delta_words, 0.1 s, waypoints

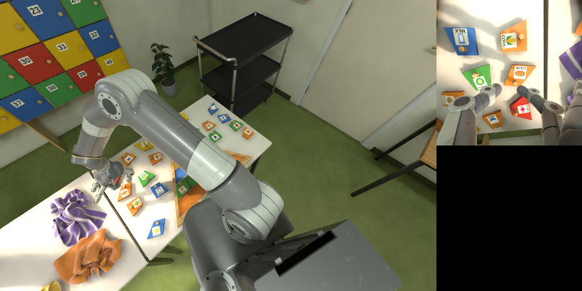R -466 855 320, 1 100 0, -84 1 -54, 30, tips 0 -28 176, 30 124 157, 0 26 178, -30 124 157. Base. Camera 945, 0 85 53, 100 0 0

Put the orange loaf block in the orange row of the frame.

R left 18 down 14 cw 1 open 1t500500500i500500500m500501499r500500500 B501500500
